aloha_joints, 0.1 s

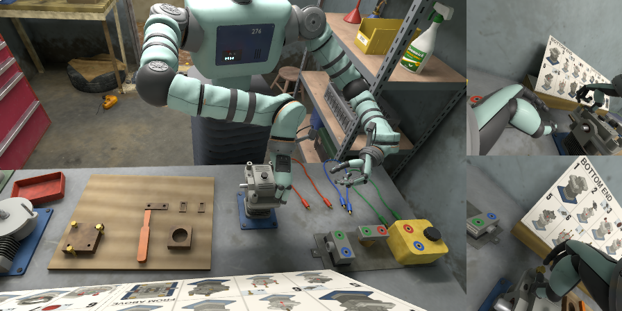R joints 91 34 -81 91 85 -104 134, 559 -45 158, 0 0 -100, 93 -36 0, 10, tips 14 23 91, 15 55 92, 5 36 60. L joints 33 43 -24 85 130 -50 24, 542 136 156, -20 -95 -26, -98 21 0, 12, tips 13 -22 104, 13 -56 105, 5 -37 62. Torso joints 259. Base. Camera 871 -292 678, -65 24 -72, 29 96 6
[0.584, 0.755, -0.424, 1.486, 2.276, -0.879, 0.415, 0.14, 0.013, -0.022, 0.104, 0.013, -0.056, 0.105, 0.005, -0.037, 0.062, 1.580, 0.592, -1.420, 1.594, 1.482, -1.821, 2.335, 0.12, 0.014, 0.023, 0.091, 0.015, 0.055, 0.092, 0.005, 0.036, 0.060, 0.259, 0.000, 0.000, 0.000]

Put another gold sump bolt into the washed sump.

[0.584, 0.755, -0.424, 1.486, 2.275, -0.878, 0.415, 0.15, 0.013, -0.022, 0.104, 0.012, -0.056, 0.105, 0.005, -0.037, 0.063, 1.580, 0.592, -1.421, 1.594, 1.482, -1.821, 2.335, 0.11, 0.014, 0.023, 0.091, 0.014, 0.055, 0.092, 0.005, 0.036, 0.062, 0.259, 0.000, 0.000, 0.000]
